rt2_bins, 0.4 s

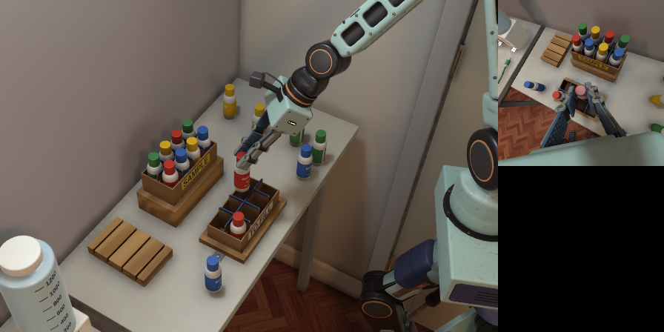R 495 -89 188, 51 15 -85, 28 -96 0, 23. Camera 373 817 1153, 8 -67 -74, -99 -15 3

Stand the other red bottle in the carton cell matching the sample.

0 128 128 85 128 128 128 224
